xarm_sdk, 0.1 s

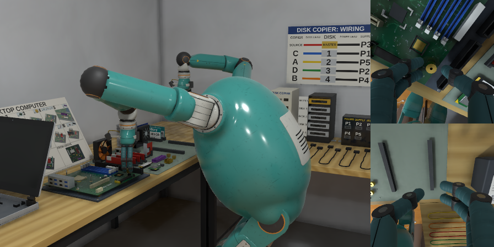R 382 -365 180, 0 0 -100, -9 -100 0, 24, tips 0 -21 146, 12 20 147, -12 20 147. L 380 171 43, 3 -1 -100, 41 -91 2, 28, tips 0 23 146, 12 -21 147, -12 -23 147. Base. Camera -416 1470 500, 39 -90 -19, -92 -40 -1
right.set_servo_cartesian([381.8, -364.6, 180.3, 179.7, 0.1, -4.9])
right.set_gripper_position(163)
right.move_thumb(0.0, -21.3, 145.8)
right.move_index(11.5, 20.1, 146.8)
right.move_middle(-11.5, 19.7, 146.7)
left.set_servo_cartesian([380.5, 171.4, 43.3, 179.1, -1.2, 24.5])
left.set_gripper_position(187)
left.move_thumb(0.0, 22.9, 145.6)
left.move_index(11.5, -21.3, 146.6)
left.move_middle(-11.5, -22.7, 146.6)
base.move(0.0, 0.0, 0.0)

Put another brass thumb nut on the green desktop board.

right.set_servo_cartesian([381.6, -364.6, 180.4, 179.7, 0.1, -4.9])
right.set_gripper_position(164)
right.move_thumb(0.0, -21.4, 145.7)
right.move_index(11.5, 20.2, 146.7)
right.move_middle(-11.5, 19.5, 146.8)
left.set_servo_cartesian([378.0, 150.5, 56.6, 179.1, -1.2, 30.6])
left.set_gripper_position(191)
left.move_thumb(0.0, 23.7, 145.5)
left.move_index(11.5, -21.4, 146.5)
left.move_middle(-11.5, -22.6, 146.5)
